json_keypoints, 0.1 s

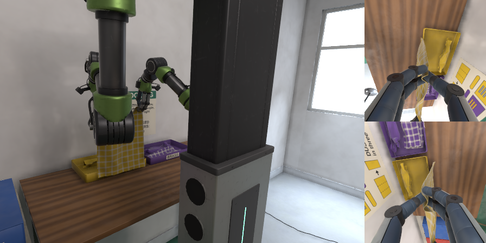R 507 -107 1178, 18 10 -98, -98 5 -17, 0, tips 0 -4 145, 12 3 147, -12 4 148. L 506 93 1177, 17 -18 -97, 98 4 17, 0, tips 0 3 146, 12 -4 147, -12 -4 147. Base. Camera -429 453 1344, 73 -66 -21, -66 -75 4
{"right": {"points": [485.9, -119.4, 1295.5, 516.9, -107.6, 1179.7, 497.2, -106.6, 1176.3], "thumb": [0.0, -4.3, 145.2], "index": [11.5, 2.9, 146.6], "middle": [-11.5, 3.7, 147.7]}, "left": {"points": [485.2, 114.6, 1293.0, 516.0, 93.7, 1178.5, 496.3, 93.0, 1175.0], "thumb": [0.0, 2.8, 145.7], "index": [11.5, -4.0, 146.8], "middle": [-11.5, -3.6, 147.0]}, "base": [0.0, 0.0, 0.000]}

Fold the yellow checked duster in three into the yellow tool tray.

{"right": {"points": [486.0, -119.5, 1295.5, 516.9, -107.6, 1179.7, 497.2, -106.6, 1176.3], "thumb": [0.0, 20.7, 130.1], "index": [11.5, -16.3, 136.2], "middle": [-11.5, -19.3, 134.3]}, "left": {"points": [485.3, 114.6, 1293.0, 516.1, 93.6, 1178.5, 496.4, 92.8, 1175.1], "thumb": [0.0, -22.6, 129.2], "index": [11.5, 16.8, 135.8], "middle": [-11.5, 17.0, 135.9]}, "base": [0.0, -0.1, 0.000]}
